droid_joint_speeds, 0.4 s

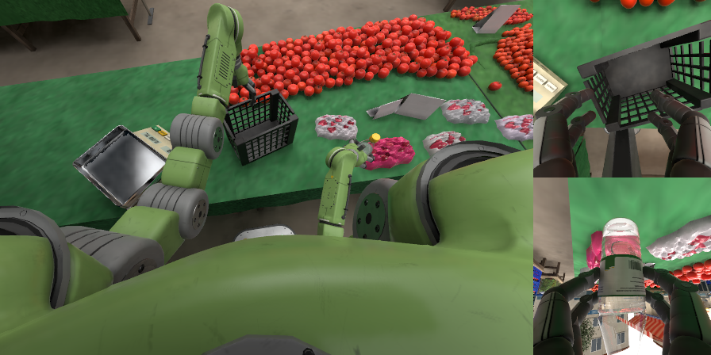R joints 22 -27 22 107 123 74 116, 407 -470 854, 37 -71 -60, 89 46 0, 52, tips 19 -34 146, 18 33 146, -18 32 146, -18 -34 146. L joints -18 41 41 27 126 140 -126, 635 16 992, 0 0 -100, 0 -100 0, 80, tips 18 48 147, 18 -48 147, -18 -48 147, -18 48 147. Torso joints 710. Camera 89 -10 1531, 36 -5 -93, -15 -99 0

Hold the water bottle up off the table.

[-0.42, -0.10, 0.12, 0.18, 0.12, 0.10, -0.29, 0.71, 0.000, 0.000, 0.000, 0.000, 0.000, 0.000, 0.000, 0.000, 0.000, 0.000, 0.000, 0.000, -0.17, -0.08, 0.35, -0.17, -0.17, 0.21, -0.33, 0.52, 0.000, -0.013, 0.000, 0.000, 0.011, 0.000, 0.000, 0.011, 0.000, 0.000, -0.011, 0.000, 0.000]
